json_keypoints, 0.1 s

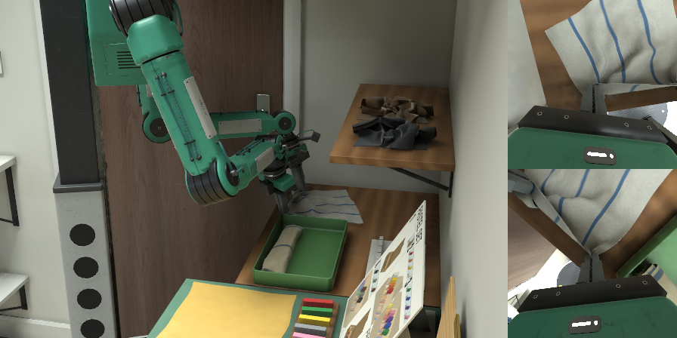R 430 23 832, 23 17 -96, 50 -87 -4, 2. L 515 180 834, 26 -17 -95, -65 -76 -4, 2. Base. Camera 113 -1744 1629, 12 93 -35, 99 -13 -1
{"right": {"points": [402.6, 2.5, 946.8, 424.9, 32.9, 832.3, 435.9, 13.8, 831.5]}, "left": {"points": [483.8, 199.5, 948.1, 507.2, 171.2, 833.3, 521.8, 188.1, 834.3]}, "base": [0.0, 0.0, 0.000]}

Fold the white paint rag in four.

{"right": {"points": [394.3, 5.1, 939.6, 415.7, 34.4, 824.7, 425.1, 16.8, 823.7]}, "left": {"points": [480.7, 201.3, 940.5, 503.6, 173.7, 825.5, 518.0, 190.3, 826.5]}, "base": [0.0, 0.1, 0.000]}
